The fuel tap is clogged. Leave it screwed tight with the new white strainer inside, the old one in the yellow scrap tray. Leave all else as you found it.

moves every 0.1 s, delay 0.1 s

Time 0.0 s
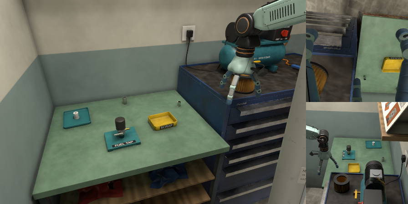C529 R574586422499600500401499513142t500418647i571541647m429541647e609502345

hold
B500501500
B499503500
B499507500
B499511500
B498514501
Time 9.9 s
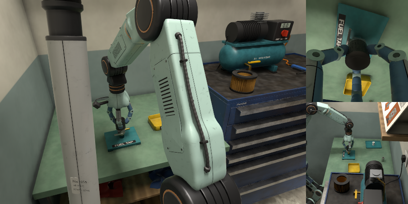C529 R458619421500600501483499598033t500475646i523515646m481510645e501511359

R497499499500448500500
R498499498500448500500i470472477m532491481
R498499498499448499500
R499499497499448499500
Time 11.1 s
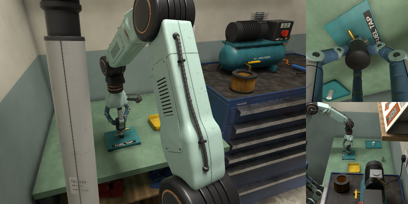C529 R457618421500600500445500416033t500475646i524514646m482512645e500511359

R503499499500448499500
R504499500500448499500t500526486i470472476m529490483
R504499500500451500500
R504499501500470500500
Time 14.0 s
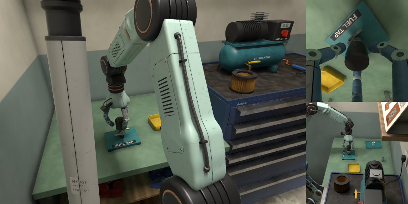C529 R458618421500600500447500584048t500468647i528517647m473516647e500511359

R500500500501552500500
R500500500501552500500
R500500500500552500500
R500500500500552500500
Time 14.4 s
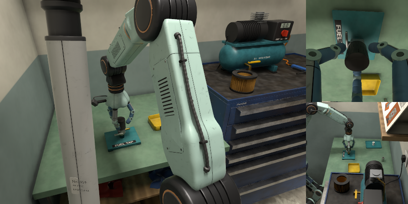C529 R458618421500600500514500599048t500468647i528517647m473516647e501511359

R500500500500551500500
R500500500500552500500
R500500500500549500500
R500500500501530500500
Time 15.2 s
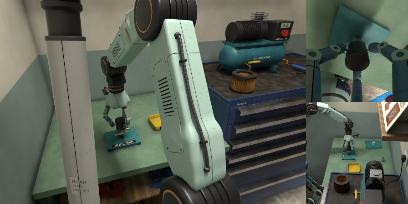C529 R458618421500600501596500526048t500468647i528517647m473516647e501511359

hold
R500500500500499500500t500506500i496497500m504497500
Rt500506500i495497500m504497500
R501500500500499500500t500501500i495497500m505498500
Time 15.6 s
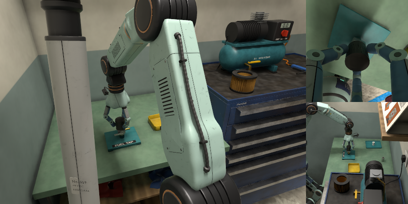C529 R458618421500600500596500527039t500473647i524514647m476514647e501511359

R501500500500498500500t500506497i493496497m507496497
Rt500517492i481489490m520489490
Rt500528486i470483481m530483481
R500499500500497500500t500529485i468481478m533482478
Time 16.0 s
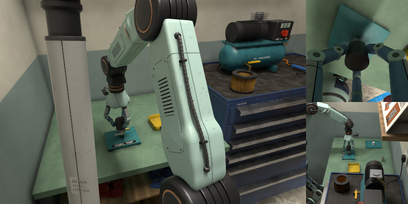C529 R458618421500600500596500529035t500474647i522513647m478512646e501511359

R500499500500487500500
R501499500500476500500
R501499500500462500500
R501499500500451500500m531481478
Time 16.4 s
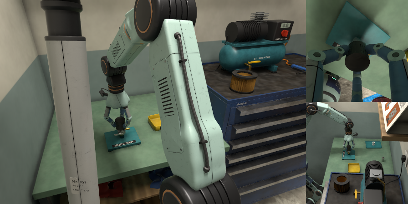C529 R458618421500600500588500547033t500476646i522512646m479513646e501511359

R500499500500447500500
R500499500500446500500
R500499500500445500500
R500499500499444500500
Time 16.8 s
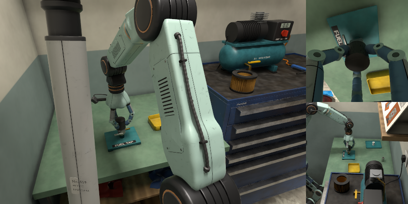C529 R458618420500600500530500595033t500476646i522512646m479512646e501511359

R500499500499445500500
R500499500500445500500
R500499500500445500500
R500499500500445500500
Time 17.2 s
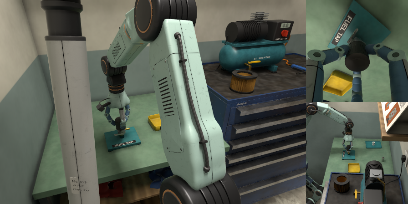C529 R458618421500600500448500586033t500476646i522512646m479512646e501511359

R500499500500446500500
R500499500500446500500
R500499500499445500500
R500499500499445500500
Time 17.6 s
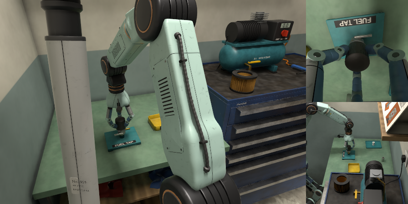C529 R458618421500600501402500519033t500476646i522512646m479512646e501511359

R500499500500445500500
R500498499500445500500
R500498499500446500500
R500499500500445500500
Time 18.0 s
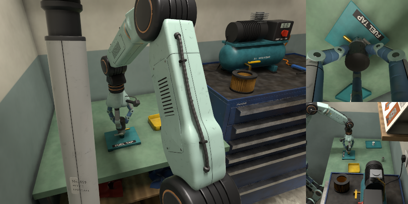C529 R458618421500600500420500440033t500476646i522512646m479512646e501511359

R500498499500445500500
R500498499499445500500
R500499500499446500500
R501498499500449500500
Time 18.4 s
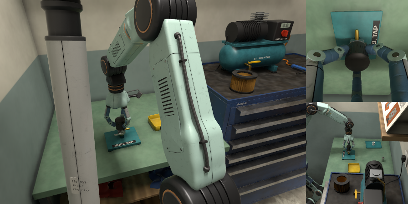C529 R458618421500600500490500400033t500476646i522512646m479512646e501511359

R501498499500468500500
R501499500500488500500
hold
hold
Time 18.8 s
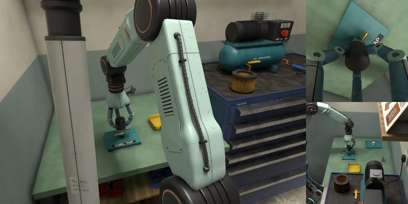C529 R458618421500600500539500408033t500476646i522512646m479512646e501511359

R501499500500501500500t500521490i475485486m524485486
R501498499500503500500t500507497i491495496m509494496
R501499500500508500500t500499500i501500500m499500500
R500499500500514500500t500497500i502502500m497502500
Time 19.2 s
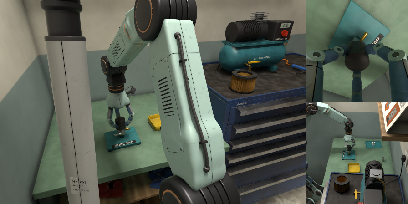C529 R458618421500600500537500407035t500474647i523512646m478512646e501511359

R500499500500526500500t500496500i504503500m496502500
R500500500500537500500t500494500i505504500m495503500
R500500500500546499500t500496500i503502500m497502500
R500500500500550499500
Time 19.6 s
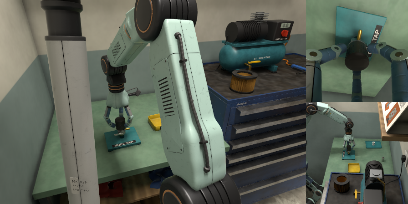C529 R458618421500600500492500400046t500469647i527516646m473515646e501511359

R500500500500551500500
R500500500500553500500
R500500500500552500500
R500500500501552500500
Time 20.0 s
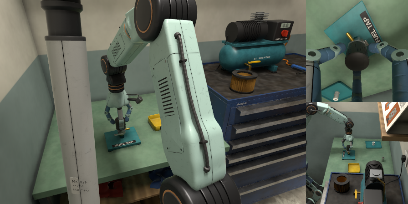C529 R458618421500600500424500435048t500468647i528516646m473516646e501511359

R500500500501553500500
R500500500500552500500
R500501500500552500500
R500500500500552500500
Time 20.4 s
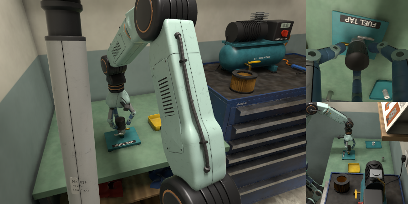C529 R458618421500600500400500510048t500468647i528516646m473516646e501511359

R500500500500552500500
R500500500500552500500
R500500500500553500500
R500500500500553500500
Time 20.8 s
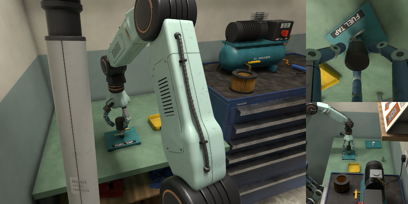C529 R458618421500600500430500571048t500468647i528516646m473516646e501511359

R500500500500552500500
R500500500500552500500
R500500500501552500500
R500500500501552500500
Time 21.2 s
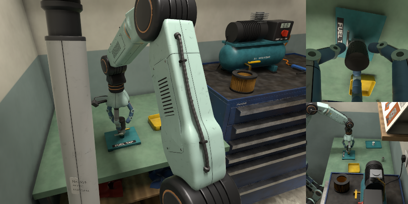C529 R458618421500600500513500599048t500468647i528516646m473516646e501511359

R500500500500552500500
R500500500500549500500
R500500500500531500500
R500500500500510500500
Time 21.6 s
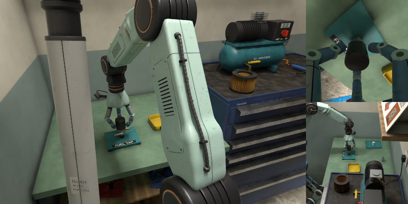C529 R458618421500600500576500565048t500468647i528516646m473516646e501511359

hold
hold
Rt500505500i496498500m504498500
R500500500500499500500
Rt500505500i496498500m504498500
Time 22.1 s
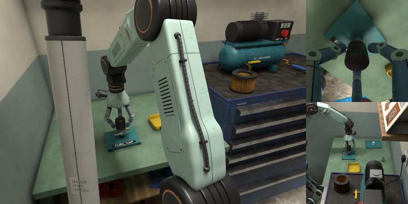C529 R458618421500600500578500563046t500469647i527515646m473515646e501511359

R500500500500499500500t500505500i496498500m504498500
R500500500500498500500t500502500i496498500m504498500
Rt500499500i499499500m499500500
R500500500500499500500t500511496i488493495m512493495
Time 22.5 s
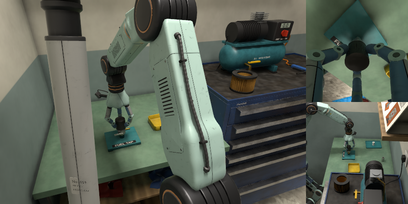C529 R458618421500600500577500564037t500474647i523514647m477514647e501511359

R500500500500497500500t500522490i476486486m524486486
R500500500500488500500t500529485i468481478m533481478
R500500500500476500500
R501499500500462500500t500526486
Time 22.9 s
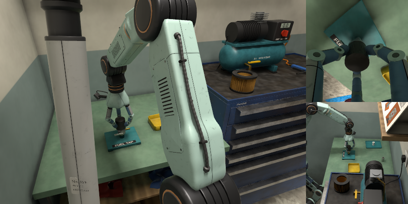C529 R458618421500600500567500574033t500476646i521513646m478512646e501511359

R501499500500451500500m532482479
R500499500500447500500
R500499500500445500500
R500499500500445500500
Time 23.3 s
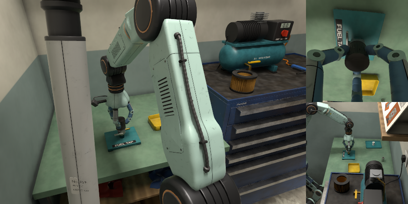C529 R458618421500600500500500600033t500476646i521513646m479512646e501511359

R500499500499445500500
R500499500499446500500
R500499500500445500500
R500499500500445500500
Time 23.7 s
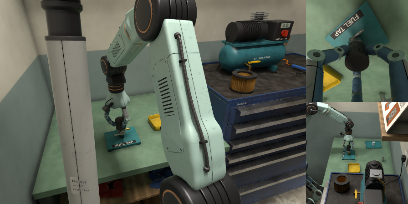C529 R458618421500600500426500567033t500476646i521513646m479512646e501511359

R500499500499445500500
R500499500499446500500
R500499500500446500500
R500499500500445500500
